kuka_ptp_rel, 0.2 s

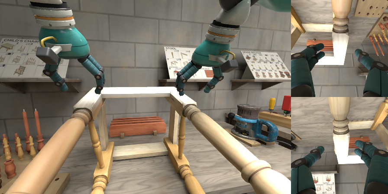R joints 79 80 -52 125 68 -85 -18, 496 -268 1061, 56 -8 -83, 13 99 0, 76, tips 0 -47 145, 12 46 146, -12 46 147. L joints 84 43 -47 108 56 -101 -26, 540 75 1071, 56 -5 -83, 12 99 3, 76, tips 0 47 146, 12 -45 146, -12 -45 147. Torso joints 474. Base. Head -15 8. Camera 198 -24 1086, 96 -25 -15, -25 -97 0

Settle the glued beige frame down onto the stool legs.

R: PTP_REL {A1 -0.92, A2 -1.75, A3 -1.03, A4 -2.01, A5 -2.55, A6 1.39, A7 -0.96}
R: GRIP(76.2)
L: PTP_REL {A1 -1.59, A2 -0.23, A3 -0.86, A4 -1.17, A5 -2.07, A6 2.38, A7 -0.30}
L: GRIP(75.4)
